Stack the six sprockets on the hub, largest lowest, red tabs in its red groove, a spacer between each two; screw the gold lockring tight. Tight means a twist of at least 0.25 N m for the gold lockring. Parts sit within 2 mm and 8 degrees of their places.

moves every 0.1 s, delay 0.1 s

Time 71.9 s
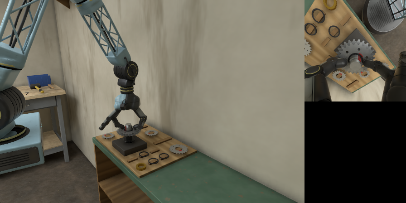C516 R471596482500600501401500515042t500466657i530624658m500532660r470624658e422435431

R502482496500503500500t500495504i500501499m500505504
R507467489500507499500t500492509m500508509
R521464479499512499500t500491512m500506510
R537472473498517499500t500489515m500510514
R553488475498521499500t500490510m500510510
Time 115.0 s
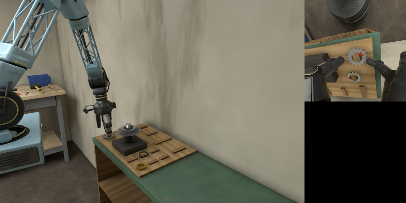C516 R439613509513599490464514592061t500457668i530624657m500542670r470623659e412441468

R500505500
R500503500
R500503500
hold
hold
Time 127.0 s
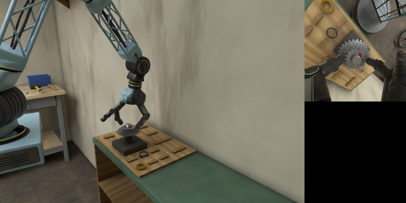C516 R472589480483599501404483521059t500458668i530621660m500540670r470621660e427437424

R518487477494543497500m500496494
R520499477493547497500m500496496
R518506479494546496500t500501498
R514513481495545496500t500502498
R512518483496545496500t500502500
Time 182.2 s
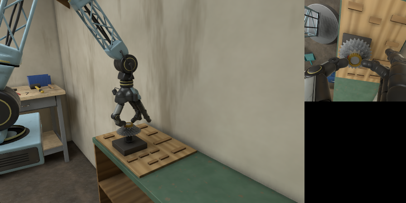C516 R471590481500600500577500564032t500470658i530595676m500526660r470602674e408431442

R500500499500544499500
R500500499500545500500
R500500499500545500500
R500500499500545500500
R500501499500545500500
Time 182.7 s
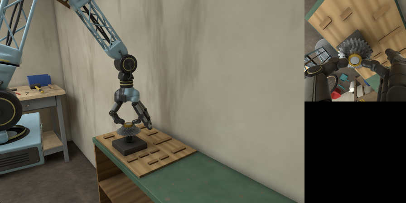C516 R471590481500600500599500484032t500470658i530595676m500525660r470602674e405431446

R499501499500545500500
R499500499500544499500
R499500499500544499500
R499501500500545500500
R499501500500545501500
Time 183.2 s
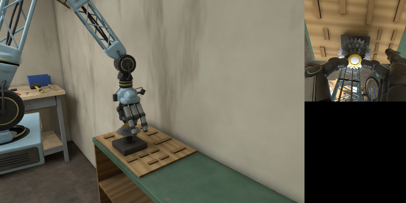C516 R470590481501600501553500415032t500470658i530595676m500525660r470602674e402432450

R499500500500545500500
R499501500499545500500
R499501500500545500500
R499500501500546500500
R500500501500542500500
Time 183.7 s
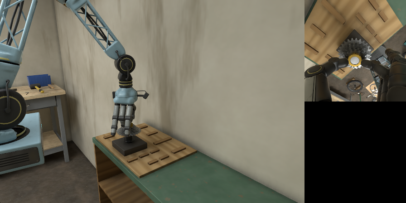C516 R470590481501600500469500405032t500470658i530595676m500525660r470602674e399432456

R500501501500524500500
R500500500500507500500
hold
hold
R500500500500498500500t500507497m500490496r500504497
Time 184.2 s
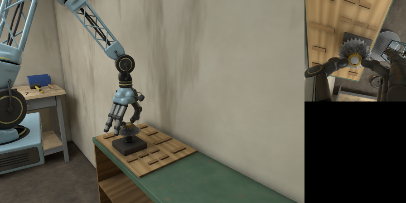C516 R470590481501600500435501424032t500470658i530595676m500526660r470602674e397433459

R500501500500493500500t500502499m500497499r500501499
R500501500500477500500t500499500m500501500r500501500
R500500499500462500500
R500500499500455500500t500498500m500501500
R500500499500454500500t500498500m500502500
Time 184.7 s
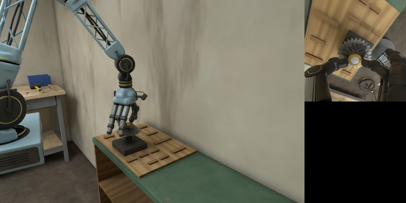C516 R470590481501600500462500407034t500469658i530595676m500526660r470601675e399433457

R501500499500454500500t500496500i500505497m500505500r500505497
R501500499500455500500i500515492m500505500r500512492
R501500500500456500500i500517491
R500500500500456500500t500499500i500516490r500509493
R501500500500456500500i500514490r500509493
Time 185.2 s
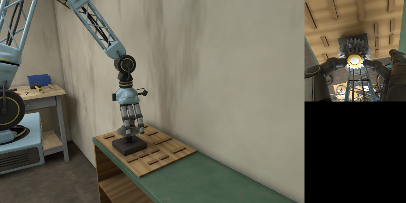C516 R470590481501600500547500412042t500466658i530607670m500531660r470611668e402432451

R501500499500456500500i500512491r500510492
R501499500500456500500i500509493r500509492
R501499500500456500500
R501500500499456500500i500502498r500503497
R500500500499456500500
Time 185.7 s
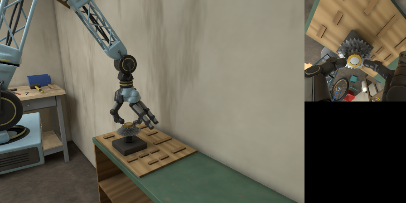C516 R471590481501600500597499477043t500465658i530623658m500532660r470623659e405431446

R500500501500456501500
R500500501500456501500
R501500500500456500500
R500500501500456500500
R500500501500456500500
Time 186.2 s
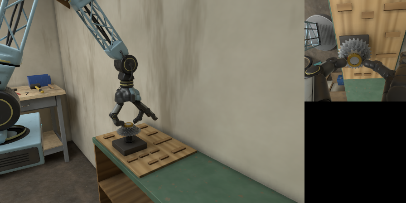C516 R471590481501600500582499558043t500465658i530624657m500532660r470625657e408432442

R500500501500457500500
R500500500500457500500
R499500500500456500500
R499500500500456500500
R500500500500456501500
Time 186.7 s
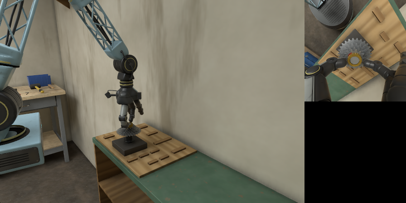C516 R471590482501600500511500599043t500465658i530624657m500532660r470625657e411432437

R500500500500456501500
R500500500500456500500
R499500500500456500500
R499500500500456500500
R500500500500455500500
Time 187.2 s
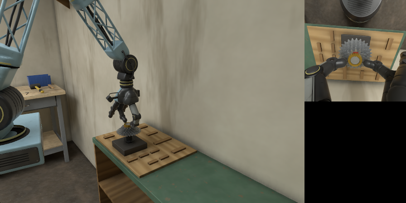C516 R470590482500600500432500574043t500465658i530624657m500532660r470625657e414432432

R499500500500455500500
R499500500500454500500
R499500499500454500500t500503500m500498500
R500500499500455500500t500503499m500498499
R499500499500455500500t500505498i500496503m500493497r500496504
